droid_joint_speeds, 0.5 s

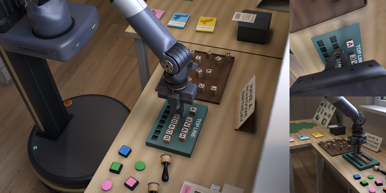R joints 17 68 63 1 49 74, 601 -159 39, 1 0 -100, 100 -1 1, 17. Torso joints 547. Base. Camera 850 -839 869, -33 62 -72, 92 37 -10

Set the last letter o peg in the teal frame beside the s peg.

[0.00, 0.00, 0.00, 0.00, 0.00, 0.00, 0.73, 0.000, 0.000, 0.000, 0.000]
